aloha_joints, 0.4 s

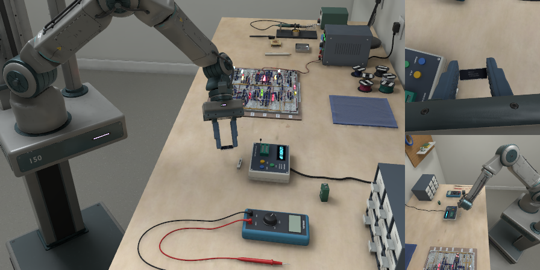R joints -39 47 28 100 -73 64 -44, 462 389 109, 57 -28 -77, -44 -90 0, 35. Torso joints 499. Camera 1233 -214 771, -70 47 -54, 57 82 -2
[-0.677, 0.818, 0.480, 1.744, -1.280, 1.109, -0.765, 0.32, 0.499]

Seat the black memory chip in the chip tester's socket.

[-0.660, 0.770, 0.493, 1.851, -1.538, 0.874, -0.919, 0.27, 0.499]
